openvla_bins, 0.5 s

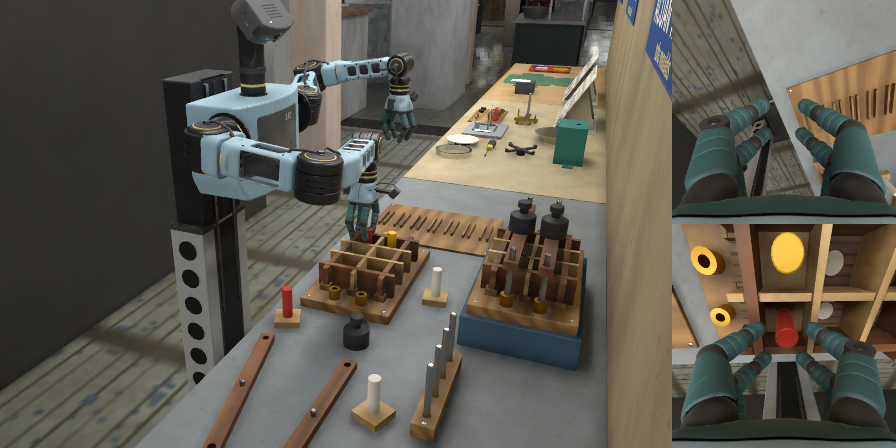R 66 16 1494, -3 93 36, -38 33 -87, 40, tips 19 -27 131, 19 29 131, -19 22 130, -19 -22 130. L 194 -277 1859, 0 92 40, 73 27 -63, 28, tips 18 22 131, 19 -22 131, -19 -22 131, -19 21 131. Base. Camera 693, 0 -92 -39

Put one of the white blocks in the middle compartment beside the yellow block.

129 119 124 128 128 128 88 128 128 128 128 128 128 128 129 128 128 126 128 128 128 128 128 128 128 64 128 128 128 128 128 128 128 128 128 128 128 128 128 128 128
